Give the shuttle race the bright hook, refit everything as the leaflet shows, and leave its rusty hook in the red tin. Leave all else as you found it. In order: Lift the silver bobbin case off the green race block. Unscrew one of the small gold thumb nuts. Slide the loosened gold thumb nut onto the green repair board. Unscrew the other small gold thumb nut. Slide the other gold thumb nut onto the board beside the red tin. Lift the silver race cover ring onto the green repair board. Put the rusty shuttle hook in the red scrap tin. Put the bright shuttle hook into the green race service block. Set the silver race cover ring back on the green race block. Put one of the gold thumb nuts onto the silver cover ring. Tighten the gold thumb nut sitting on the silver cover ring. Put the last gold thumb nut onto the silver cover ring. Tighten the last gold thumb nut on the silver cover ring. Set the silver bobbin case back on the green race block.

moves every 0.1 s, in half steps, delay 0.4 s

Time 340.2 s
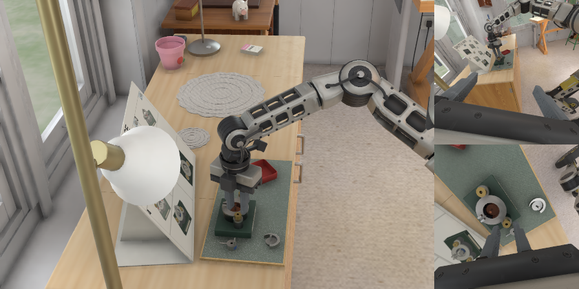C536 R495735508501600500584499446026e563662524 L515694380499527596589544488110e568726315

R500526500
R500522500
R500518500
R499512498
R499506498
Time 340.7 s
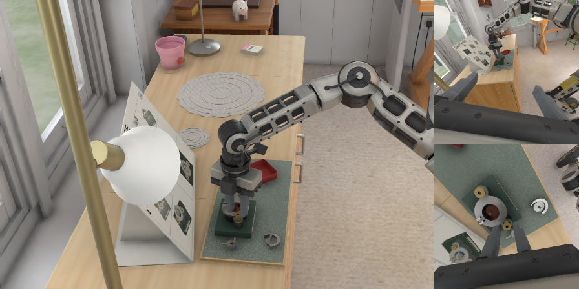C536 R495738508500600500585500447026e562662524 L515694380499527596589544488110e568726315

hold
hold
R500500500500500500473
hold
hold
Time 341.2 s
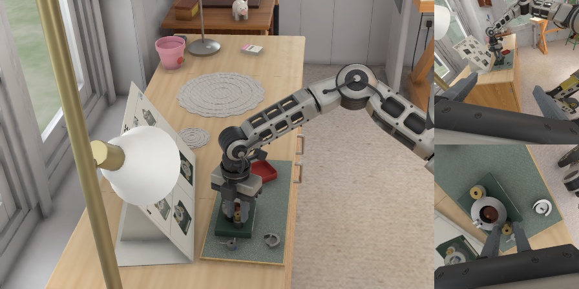C536 R494741508500600500585500447026e561664524 L515694380499527596589544488110e568726315

hold
R500500500500492500500
R500500500500454500500
R500500500500414500500e502516512
R500500500500392500500
R500500500500388500500
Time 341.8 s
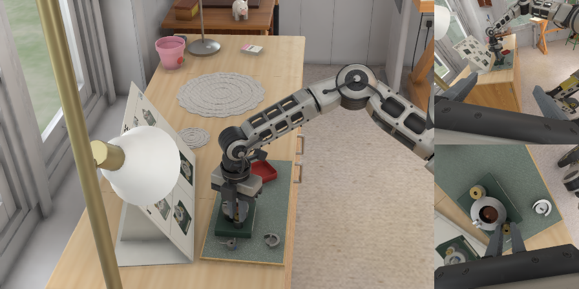C536 R495741508500600500585500447015e561664523 L515694380499527596589544488110e568726315

R498500501500388500500
R498500501500390500500e501518511
R498500501500390500500
R498500501500388500500
R498500501500388500500
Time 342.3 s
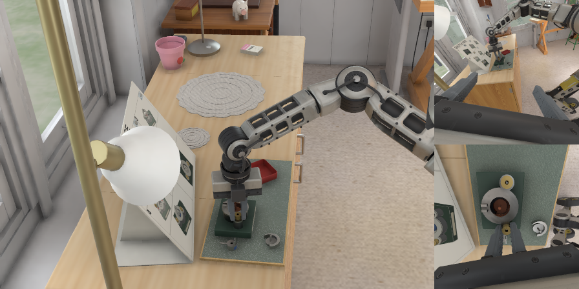C536 R495741508500600500599500517015e562667526 L515694380499527596589544488110e568726315

R498500501500388500500
R498500501500388500500
R498500501500390500500
R498500501500390500500e501496497
R498500501500388500500
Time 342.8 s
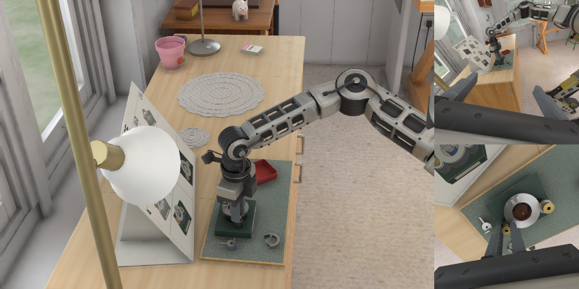C536 R495741508500600500537500593015e562670528 L515694380499527596589544488110e568726315

R498500501500388500500
R499500498501388502500
R499500498501388502500e499496498
R499500498500388500500
R499498498500388500500
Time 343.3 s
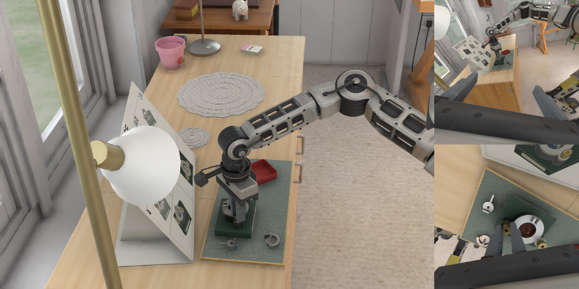C536 R495741508500600500440500580015e562670528 L515694380499527596589544488110e568726315

R500498500500388500500e499496498
R500498500500388500500
R500498500500390500500
R500498500500390500500
R500498500500388500500e499496498
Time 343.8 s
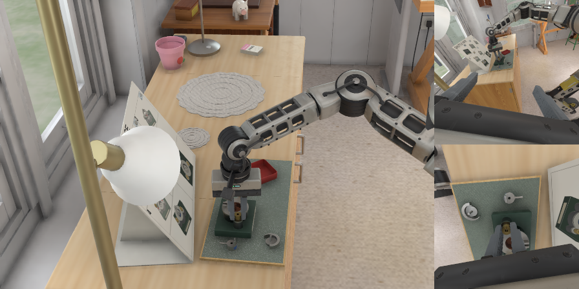C536 R495741508500600500400500491015e562670528 L515694380499527596589544488110e568726315

R500498500500388500500
R500498500500396500500
R500498500500434500500
R500498500500474500500
hold
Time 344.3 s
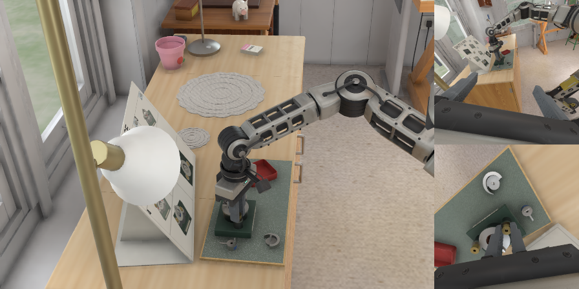C536 R495741508500600500455500411015e562670528 L515694380499527596589544488110e568726315

hold
R500498500500502500510
hold
R500500500500508500500
R500502500500546500500
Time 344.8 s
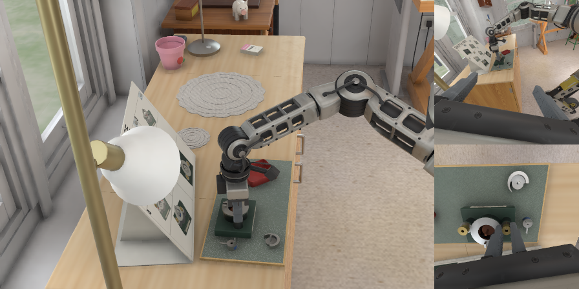C536 R495741508500600500504500400015e562671528 L515694380499527596589544488110e568726315

R500500500500588500500
R502500499500610500500e500492496
R502500499500616500500
R500500500500616500500
R500500500500616500500
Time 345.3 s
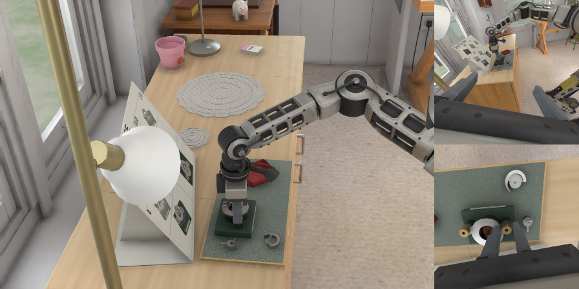C536 R494741508500600500490500400025e562670528 L515694380499527596589544488110e568726315

R500500500500616500500e499490494
R500500500498616501500
R500500500500614500500
R500500500500614500500
R500500500500616500500
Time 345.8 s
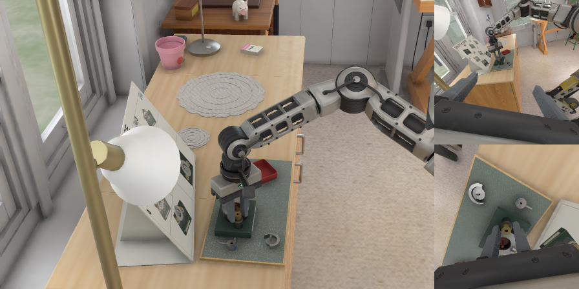C536 R495741508500600500409500458025e562667526 L515694380499527596589544488110e568726315

R500500500500616500500
R500500500500616500500e499492494
R500500500500614500500e501502502
R501502502500614500500e502504504
R500500500500616500500e500500500
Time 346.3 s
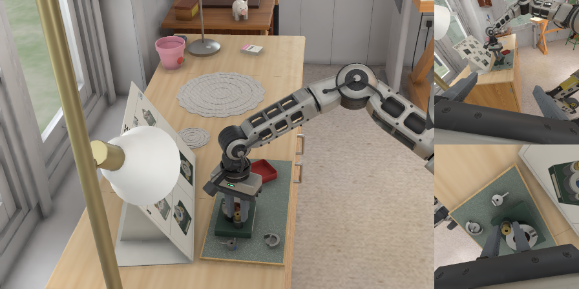C536 R495741508500600500419500558025e561663523 L515694380499527596589544488110e568726315

R500500500500616500500e500500500
R500500500500616500500e500500500
R500500500500616500500e500500500
R500500500500614500500e500500500
R500500500500614500500
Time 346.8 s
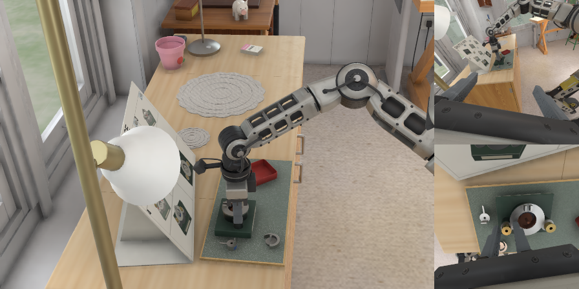C536 R495741508500600500511500599025e561662522 L515694380499527596589544488110e568726315

R500500500500616500500e500500500
R500498500500616500500
R501500502500616500500e499504503
R499498498500616500500
R500502500500608500500
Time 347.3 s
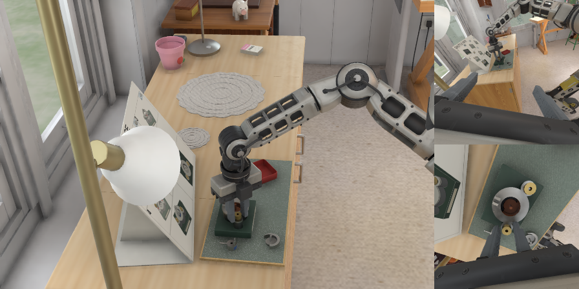C536 R495741508500600500592500540025e561661522 L515694380499527596589544488110e568726315

R500500500500568500500
hold
R500500500500504500500
hold
hold
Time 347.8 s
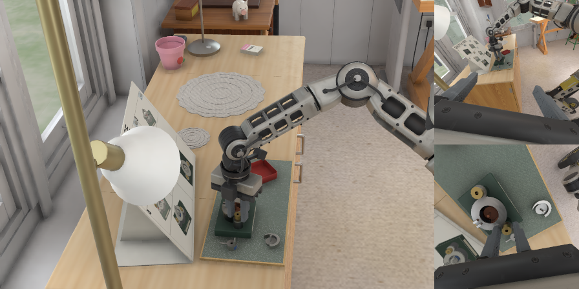C536 R495741508500600500580500441025e561660520 L515694380499527596589544488110e568726315

R500500500500500500475
hold
hold
hold
R500500500500492500500
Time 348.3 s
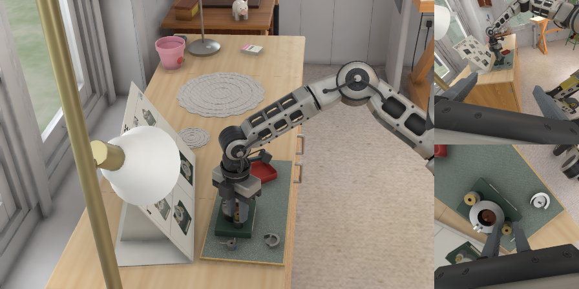C536 R495741508500600500573500432025e561660520 L515694380499527596589544488110e568726315

R500500500500452500500e502512512
R500500500500410500500
R500500500500390500500
R500500500500388500500
R500500500500386500500e502520517
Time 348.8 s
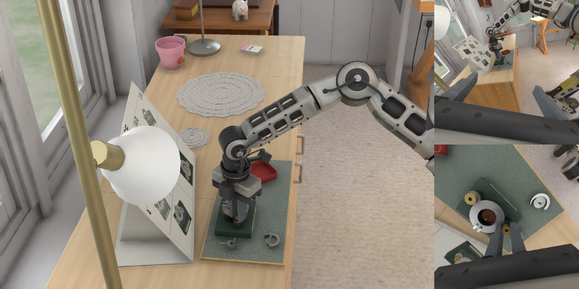C536 R495741508500600500577500436015e561660520 L515694380499527596589544488110e568726315

R500500500500386500500
R500500500500386500500
R500500500500386500500
R500500500500386500500e501518511
R500500500500386500500
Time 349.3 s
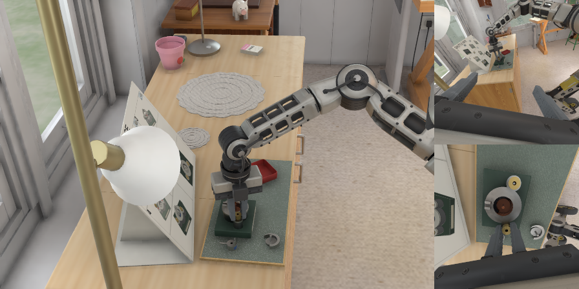C536 R495741508500600500595500531015e562664524 L515694380499527596589544488110e568726315

R500500500500386500500
R500500500500386500500
R500500500500386500500e499514507
R500500500500386500500
R500500500500386500500e500500500
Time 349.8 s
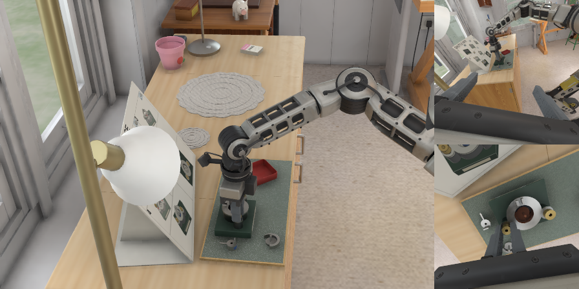C536 R495741508500600500521500598015e562668527 L515694380499527596589544488110e568726315

R500500500500384500500
R500500500500384500500
R500500500500386500500e499498498
R500500500500386500500
R500500500500386500500
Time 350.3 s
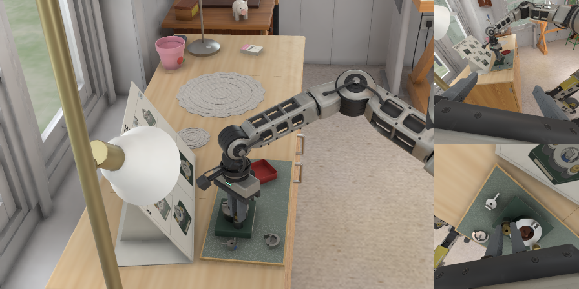C536 R495741508500600500426500568015e562670528 L515694380499527596589544488110e568726315

R500500500500386500500e499498498
R500498500500386500500
R500498500500386500500
R500498500500386500500e500500500
R500498500500386500500
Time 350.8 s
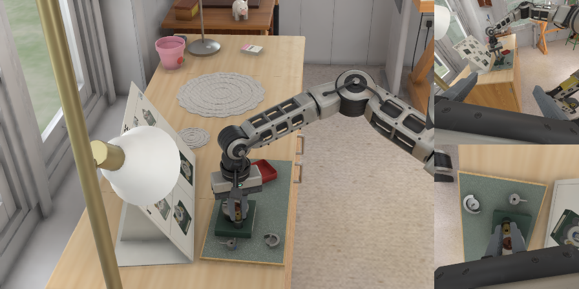C536 R495741508500600500405500470015e562670528 L515694380499527596589544488110e568726315

R500498500500392500500
R500498500500432500500
R500498500500474500500
hold
hold
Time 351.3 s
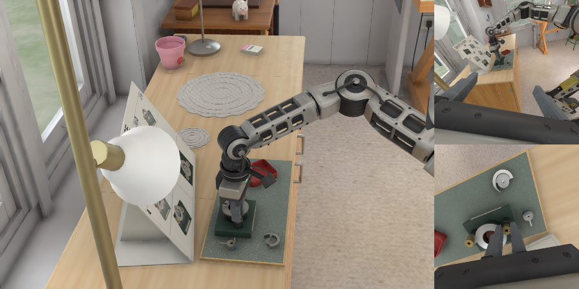C536 R495741508500600500478500403015e562670528 L515694380499527596589544488110e568726315

R500498500500500500510
hold
R500500500500508500500
R500502500500548500500
R500500500500590500500
